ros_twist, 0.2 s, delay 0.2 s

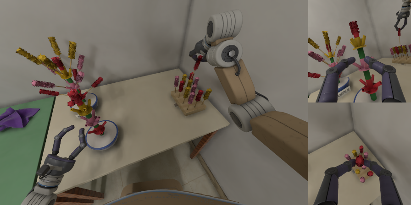R 588 -271 345, 64 -19 -75, -34 -94 -6, 14, tips 0 -16 145, 0 15 146. L 342 269 215, 88 -35 33, -29 -93 -23, 21, tips 0 20 146, 0 -18 146. Base. Head -6 49. Camera 97 -7 624, 66 -7 -75, -10 -99 0

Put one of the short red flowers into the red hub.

right_twist: {linear: {x: -0.095, y: 0.166, z: -0.010}, angular: {x: -0.06, y: -0.51, z: 0.49}}
right_gripper: {position: 0.000}
right_thumb: {thumb_x: 0.000, thumb_y: 0.000, thumb_z: 0.000}
right_index: {index_x: 0.000, index_y: 0.000, index_z: 0.000}
left_twist: {linear: {x: 0.071, y: -0.219, z: -0.037}, angular: {x: -0.14, y: -0.10, z: -0.05}}
left_gripper: {position: 0.023}
left_thumb: {thumb_x: 0.000, thumb_y: 0.000, thumb_z: 0.000}
left_index: {index_x: 0.000, index_y: 0.000, index_z: 0.000}
cmd_vel: {linear: {x: 0.000, y: 0.000}, angular: {z: 0.00}}
head: {pan: 0.00, tilt: 0.00}
